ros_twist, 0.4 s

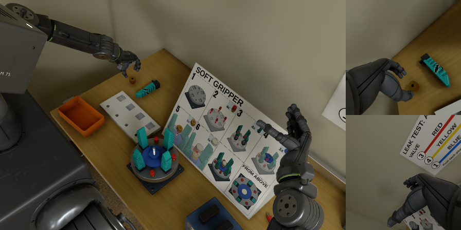R 515 -229 443, 17 97 17, 98 -15 -15, 81, tips 13 -10 103, 18 89 104, 3 90 105, -11 90 102, -24 88 86. L 566 421 65, 0 0 -100, -100 -9 0, 41, tips 13 -12 104, 20 -66 105, 5 -66 105, -8 -33 55, -18 -33 50. Base. Camera 57 -414 998, 41 47 -78, 76 -66 0

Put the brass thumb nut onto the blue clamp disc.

right_twist: {linear: {x: 0.000, y: 0.000, z: 0.000}, angular: {x: 0.00, y: 0.00, z: 0.00}}
right_gripper: {position: 0.081}
right_thumb: {thumb_x: 0.000, thumb_y: 0.000, thumb_z: 0.000}
right_index: {index_x: 0.000, index_y: 0.000, index_z: 0.000}
right_middle: {middle_x: 0.000, middle_y: 0.000, middle_z: 0.000}
right_ring: {ring_x: 0.000, ring_y: 0.000, ring_z: 0.000}
right_little: {little_x: 0.000, little_y: 0.000, little_z: 0.000}
left_twist: {linear: {x: 0.005, y: 0.003, z: -0.089}, angular: {x: 0.00, y: 0.00, z: 0.00}}
left_gripper: {position: 0.041}
left_thumb: {thumb_x: 0.000, thumb_y: 0.000, thumb_z: 0.000}
left_index: {index_x: 0.000, index_y: 0.000, index_z: 0.000}
left_middle: {middle_x: 0.000, middle_y: 0.000, middle_z: 0.000}
left_ring: {ring_x: 0.000, ring_y: 0.000, ring_z: 0.000}
left_little: {little_x: 0.000, little_y: 0.000, little_z: 0.000}
cmd_vel: {linear: {x: 0.000, y: 0.000}, angular: {z: 0.000}}
